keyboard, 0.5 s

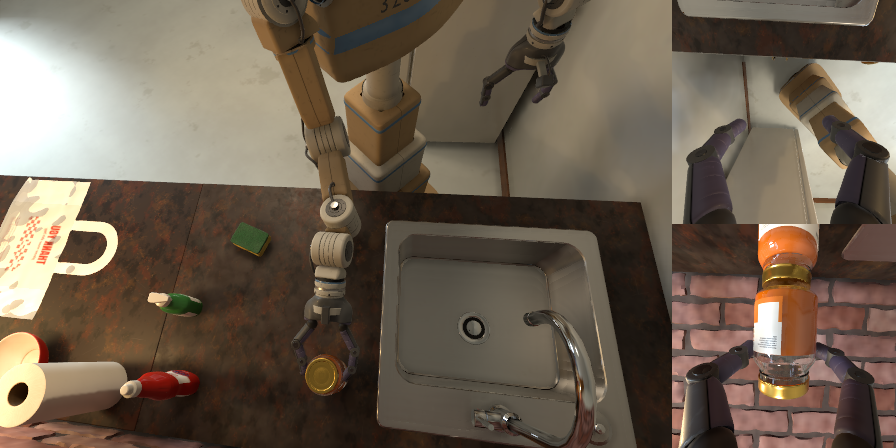R -95 698 -23, -11 38 -92, 99 0 -11, 63, tips 0 -39 145, 0 40 147. L 312 595 511, 0 100 0, -100 0 2, 90, tips 0 54 146, 0 -53 147. Camera 879, -10 92 37, 99 10 0

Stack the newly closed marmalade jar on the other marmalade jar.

R> f11 s6 x15 L> x1
